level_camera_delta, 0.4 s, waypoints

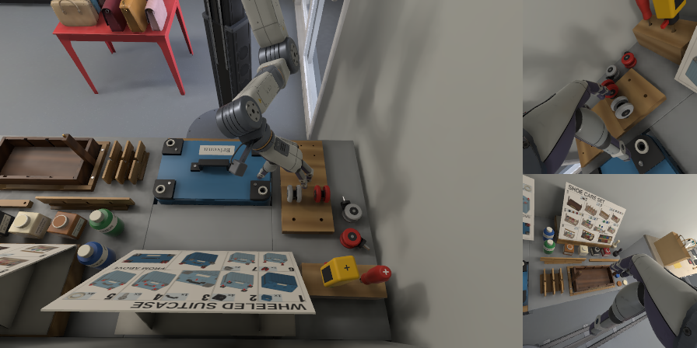R -431 258 571, 0 100 0, -63 0 -78, 96, tips 15 -12 123, 21 106 124, 4 106 125, -13 107 122, -28 104 102. L 62 603 321, 1 100 -1, -98 1 18, 96, tips 15 12 123, 23 -105 124, 7 -105 125, -10 -40 66, -21 -39 59. Base. Camera 723, 1 87 49, 100 -1 0

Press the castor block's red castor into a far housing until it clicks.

L529497496500494500481t499486501i501516501m500512500r500500500l501499500 B500500500
